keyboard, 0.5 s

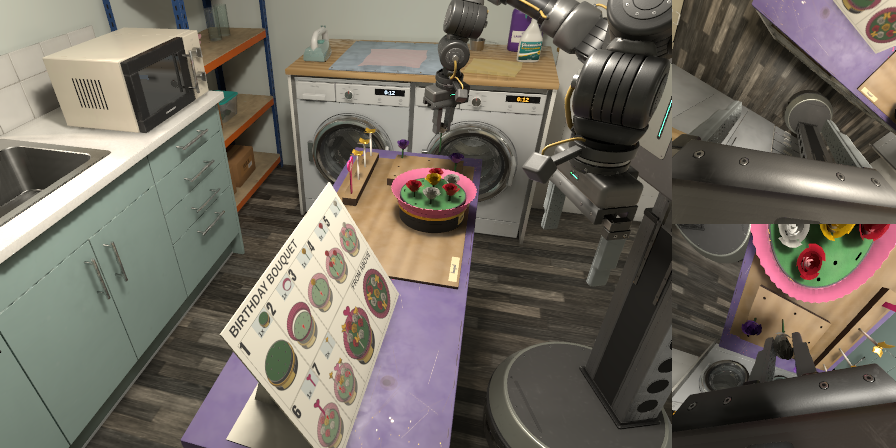R 266 539 1230, -4 99 10, -91 1 -41, 23. L 292 391 501, 0 100 0, -11 0 99, 110. Camera 739, -2 57 82, 100 4 0

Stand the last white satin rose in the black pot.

R> a60 f5 s82 q15 x2
